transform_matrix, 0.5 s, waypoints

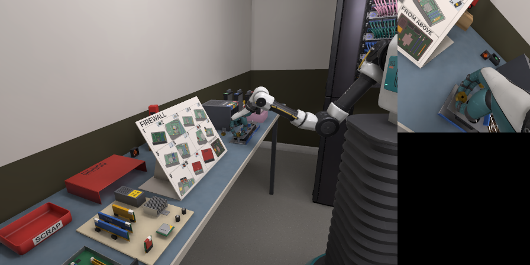R 571 -283 53, 0 0 -100, 98 -21 0, 18, tips 16 31 124, 24 63 125, 6 64 125, -10 42 57, -22 41 52. Base. Camera 563 857 479, 18 -92 -34, -98 -16 -6
matrix: 0.213 0.977 -0.003 0.571 0.977 -0.213 0.000 -0.283 -0.001 -0.003 -1.000 0.053; gripper: 0.018; thumb: 0.016 0.031 0.124; index: 0.024 0.063 0.125; middle: 0.006 0.064 0.125; ring: -0.010 0.042 0.057; little: -0.022 0.041 0.052
base: 0.000 0.000 0.000

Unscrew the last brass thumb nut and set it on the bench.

matrix: -0.800 0.599 -0.004 0.572 0.600 0.800 -0.005 -0.285 0.000 -0.006 -1.000 0.054; gripper: 0.003; thumb: 0.017 0.050 0.117; index: 0.022 0.054 0.122; middle: 0.005 0.055 0.121; ring: -0.011 0.042 0.056; little: -0.021 0.041 0.051
